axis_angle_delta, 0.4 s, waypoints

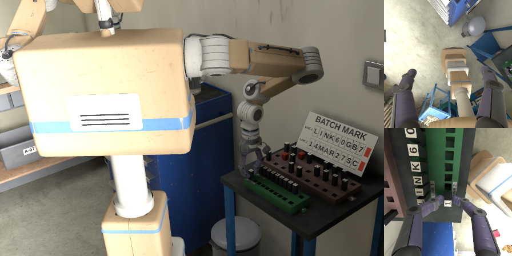R 214 -376 52, 0 0 -100, -64 77 0, 13, tips 0 -16 146, 0 14 147. L 398 99 388, 0 0 -100, 0 -100 0, 126, tips 0 75 146, 0 -74 147. Base. Camera -1059 -342 859, 89 11 -44, 9 -99 -8

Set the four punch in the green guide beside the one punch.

right position: 0.5 -0.5 3.5; gripper: 1.9; thumb: 0.0 -0.2 0.0; index: 0.0 0.4 0.0
left position: 0.0 0.0 0.0; rotation: -0.67 -0.74 0.01 0.1
base: 0.0 0.0 0.0
